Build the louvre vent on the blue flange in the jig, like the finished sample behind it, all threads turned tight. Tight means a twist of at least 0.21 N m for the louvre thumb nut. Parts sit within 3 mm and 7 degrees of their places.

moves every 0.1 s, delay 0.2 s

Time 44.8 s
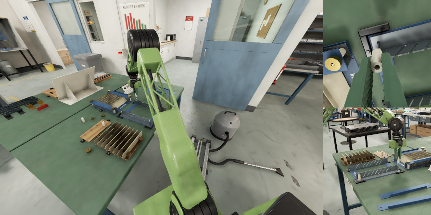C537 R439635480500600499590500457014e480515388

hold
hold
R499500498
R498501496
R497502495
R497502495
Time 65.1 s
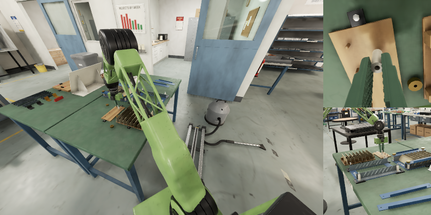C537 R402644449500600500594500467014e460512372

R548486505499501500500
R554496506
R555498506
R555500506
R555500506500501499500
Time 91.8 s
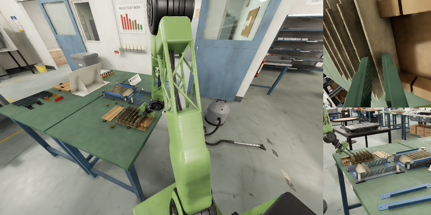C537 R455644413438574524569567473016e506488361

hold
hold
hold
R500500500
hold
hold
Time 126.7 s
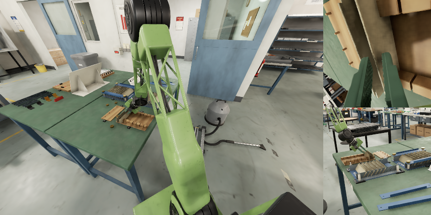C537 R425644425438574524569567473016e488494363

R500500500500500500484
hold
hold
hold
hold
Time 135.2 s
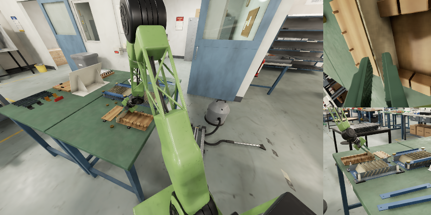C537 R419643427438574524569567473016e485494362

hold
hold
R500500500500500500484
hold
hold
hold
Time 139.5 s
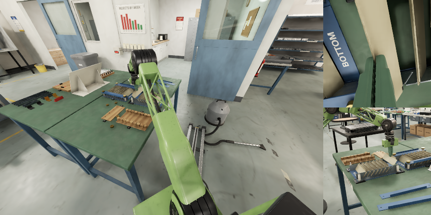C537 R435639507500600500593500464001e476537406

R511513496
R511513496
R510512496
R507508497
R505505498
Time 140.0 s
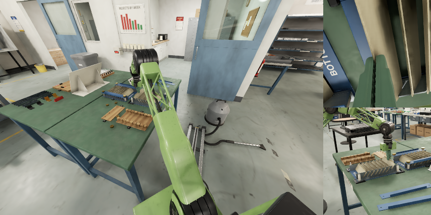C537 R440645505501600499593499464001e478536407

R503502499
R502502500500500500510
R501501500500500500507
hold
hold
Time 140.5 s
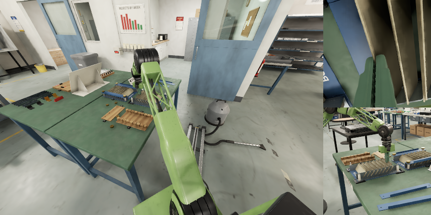C537 R442648504501600499593499464007e480536407

hold
hold
R500490500
R500481500
R500477500
R500481500
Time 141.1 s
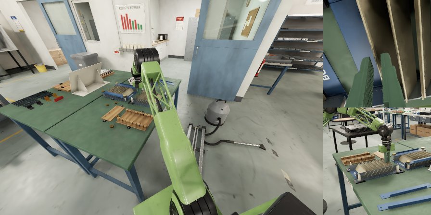C537 R442646504501600499593499464013e480536406

R500489500
hold
hold
hold
hold
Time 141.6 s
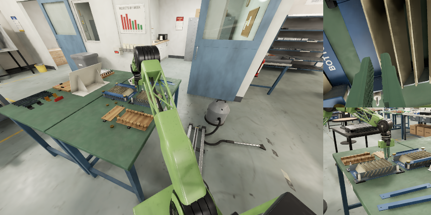C537 R442639504501600499593499464013e480533404

B503498500
B508492499
B515483498
B524474498
B531467497
B537461497
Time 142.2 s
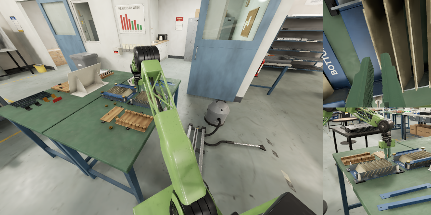C537 R442639504501600500593499464013e481533407

B541457496
B544453496
B545452495
B545453496
B543456496
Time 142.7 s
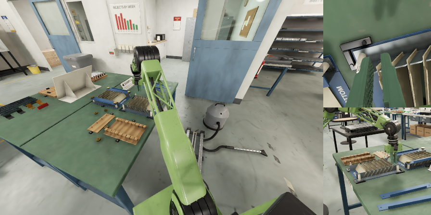C537 R442639504501600499593499464013e480533405

B540460496
B535465496
B528471497
B521478498
B513487499
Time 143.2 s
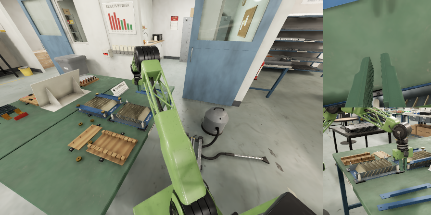C537 R442639504501600499593499464013e481533406

hold
hold
hold
hold
hold
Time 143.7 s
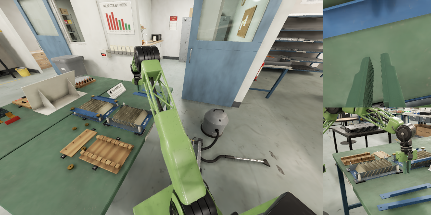C537 R442639504501600499593499464013e480533405

R501500501500499500540
R505500506500494500540
R512500512500487500540
R520500520500477500536
R526499526500470500500
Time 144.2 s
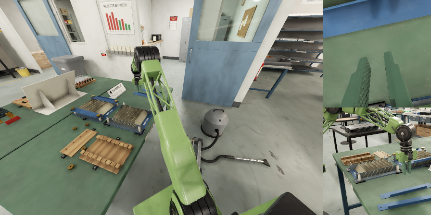C537 R443639505501600499595499468027e481533405

R529499529500467501500
R530499530500466501500
R530499530500465500500
R529500530500466500500
R530499529500466500500
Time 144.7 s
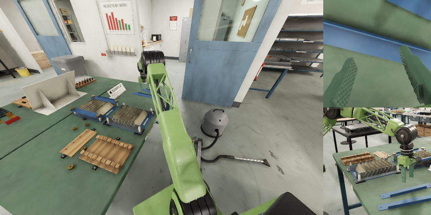C537 R458638520500600500596500527063e490543415

R530500530500466500500
R527499528500468501500
R525499525500471501500
R518500518501478500500
R512500512501486500500
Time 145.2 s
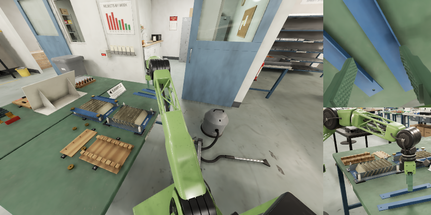C537 R473638534500600499567501574063e497554424

R505500506
R502500502500498500500
hold
hold
hold
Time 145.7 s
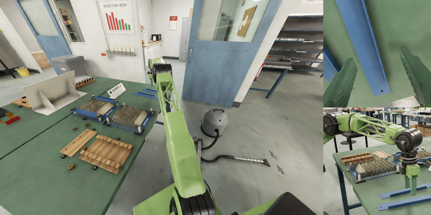C537 R478638540499600500547500588063e501560428

hold
hold
R499500499
hold
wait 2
R500511500500500500460
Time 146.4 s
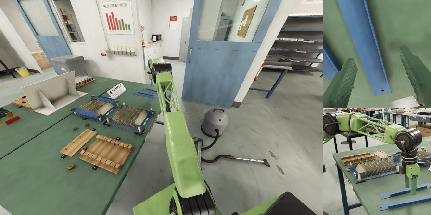C537 R478638540500600500547500588063e501559428

R500523499500500500460
R500534500500500499460
R500535499500500499460
R500531500
R500522500
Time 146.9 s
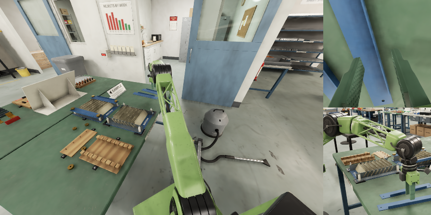C537 R478650540500600500547500588027e500562429

R500514500
R500510500
R500505499
hold
R500500500
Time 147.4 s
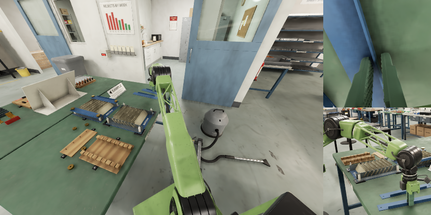C537 R478658540500600500547500588014e500565430

R500501501500500500486
hold
R500500500
hold
hold
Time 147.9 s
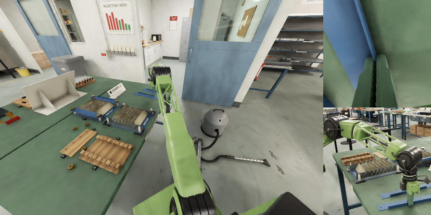C537 R478658540500600500547500588003e500565430

hold
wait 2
R500485500
R499470498
R497456490500499500500
R493455481
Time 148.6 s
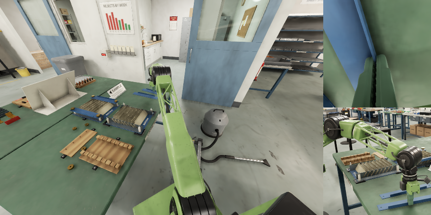C537 R478657539500600500547500588002e500564430

R488467466500498500500
R483483453500498500500
R481494447499497500500
R481497446499497500500
R481498447499497500500
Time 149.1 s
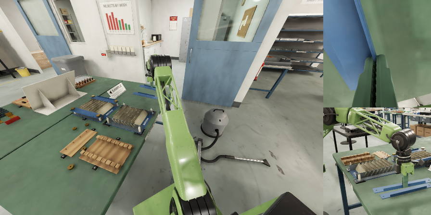C537 R473640526501600501545499589002e498543417

R482497447499497501500
R481498447499497501500
R481498447499498500500
R480498446499498500500
R481498447499497500500
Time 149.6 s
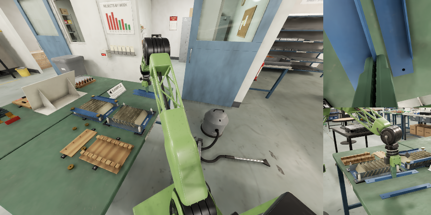C537 R462639494500600501540500592002e491518396

R481498447499497500500
R481499447499497500500
R482498449500497500500
R483498453
R487499464499498500500
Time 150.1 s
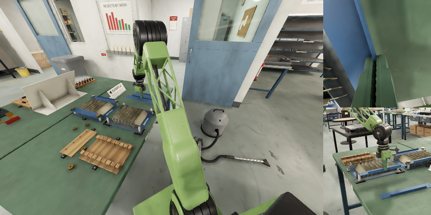C537 R451639465500600500535499594002e486505378

R492501477
R497501490
hold
hold
hold
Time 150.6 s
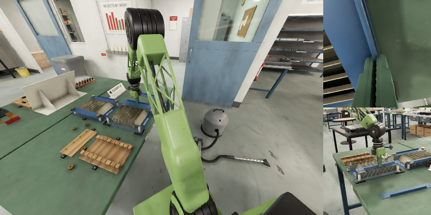C537 R447640452500600500533500594002e484501372

R499499500
R499501500
R500503500
R500505500
R500505500
R500505499
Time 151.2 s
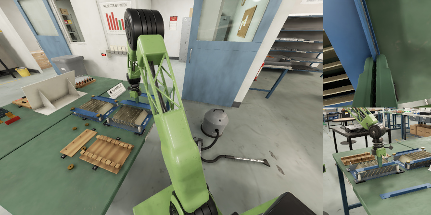C537 R446641452500600500533500594002e484501373

R500504499
R500504500
R500505500
R500505500
R500504500
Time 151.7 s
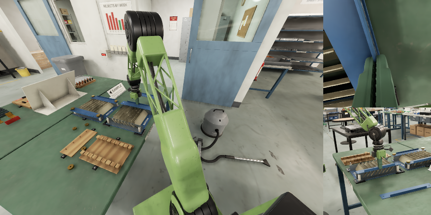C537 R446644452500600500533500595002e483503375

R500503500
R500502499
R500501499
R500500500
hold
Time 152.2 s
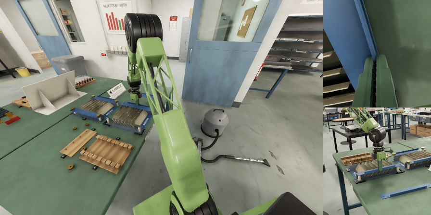C537 R446647452500600500533500594002e483504376

hold
R500500500500500500510
R500500500500500500507
hold
hold
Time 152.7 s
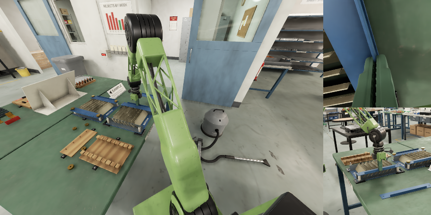C537 R446647452500600500533500595011e482504376

hold
R500494500
R500484500
R502479512
R504482529500501500540
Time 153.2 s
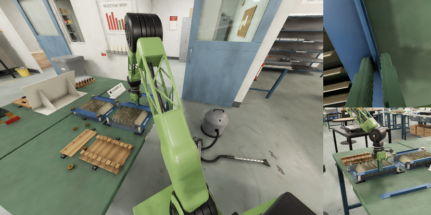C537 R446644452500600500533500595013e483503374

R506490544500501500540
R508495550500501500540
R508499553500501500535
R508501553500502500500
R508500553
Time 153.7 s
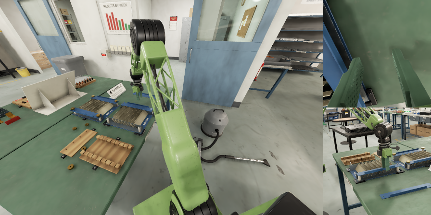C537 R450638474500600500534500594053e486511385

R507500553501501500500
R507500553501502500500
R507499552
R508500551
R507501548501501500500
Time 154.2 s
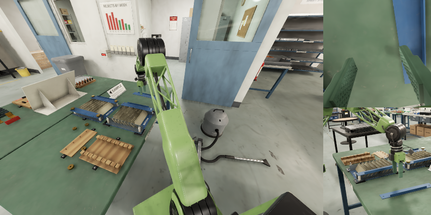C537 R454638502500600499537500593064e487527403

R505500538
R504500526500501500500
R502500513
hold
R500499500
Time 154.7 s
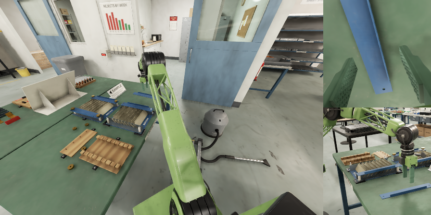C537 R457638520500600499538501592064e488542414

hold
hold
hold
R499511499500500500460
R499523499500500500460
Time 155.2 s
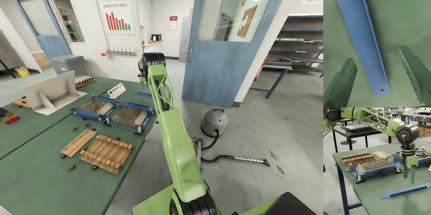C537 R457638520500600500538500592064e488542414

R500534500500500500460
R500535500500500500460
R500530500500500501470
R500521499
R500514500501500500500
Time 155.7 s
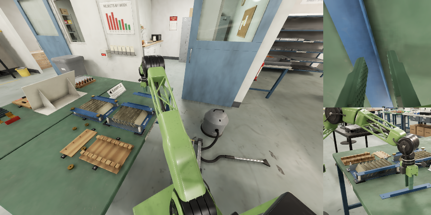C537 R456653520500600499538501592015e488547417

R499511500
R500506500
hold
R500500500500500500486
hold
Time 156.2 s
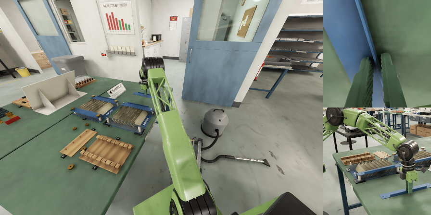C537 R456658520500600500538500592014e487549418

hold
hold
hold
hold
hold
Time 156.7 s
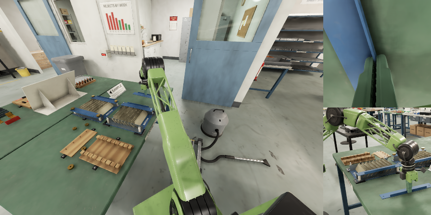C537 R456658520500600500538500592002e487549418

hold
R500485500
R500470499500501500500
R498457491500506500500
R496457482500512500500
R492467467500521500500
R490482456499530500500
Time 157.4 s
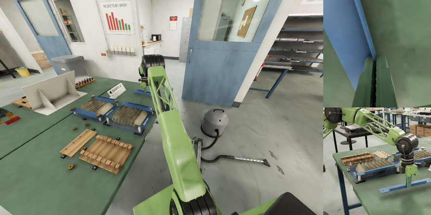C537 R456648518500600500542500591002e488543415

R488495449499534500500
R488498448499534500500
R488497447499535500500
R488498448499535500500
R487498447500535501500
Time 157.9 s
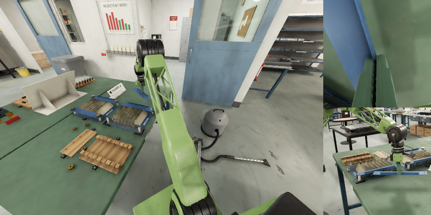C537 R451639496500600501583499556002e486523398

R488498448500535501500
R488498448499535500500
R488499448499535500500
R487499448499535500500
R488497448500534501500
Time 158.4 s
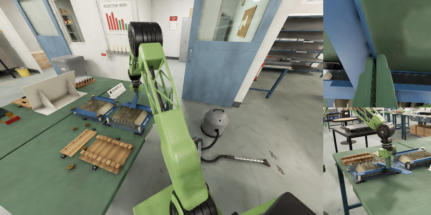C537 R444639467500600501600500493002e483508381

R487498448500534501500
R488498448499535500500
R488498448499535500500
R488499449500535500500
R488498449500534501500
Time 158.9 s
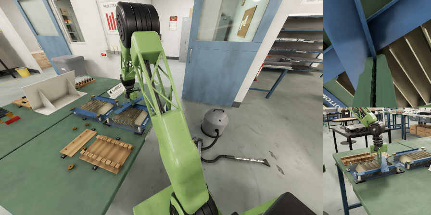C537 R436639436501600500570500428002e479496362

R488499450500534501500
R488498450500533500500
R488498451499533500500
R488499452499532500500
R489499454500531500500
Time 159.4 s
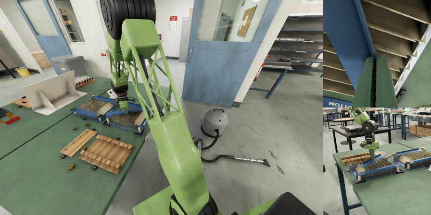C537 R430639412500600501518500402002e476490349

R491499464500524500500
R495500477500516500500
R497501489500508500500
hold
hold
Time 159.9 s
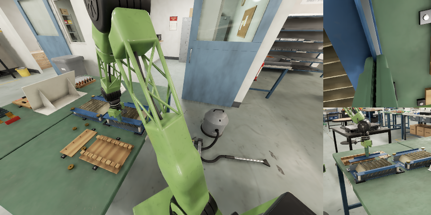C537 R425640390500600500468500405002e473486337

hold
hold
R501499500
R501502500
R501504500
R501505500
